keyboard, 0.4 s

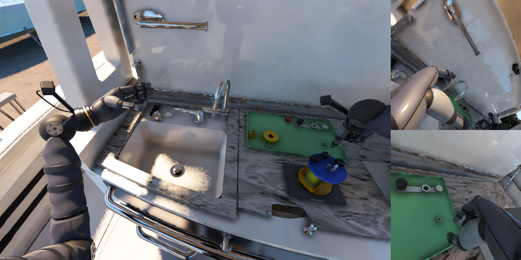R 509 481 407, 0 100 0, 82 0 57, 12, tips 15 28 124, 15 66 125, 6 44 74, -10 40 66, -21 39 59. L -145 286 410, 100 -7 2, 1 -7 -100, 96, tips 15 12 123, 21 -106 124, 4 -106 125, -13 -107 122, -28 -104 102. Base. Camera 543, 0 72 70, 100 0 0

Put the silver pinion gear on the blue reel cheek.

R> a1 f2 w16 q27 x1
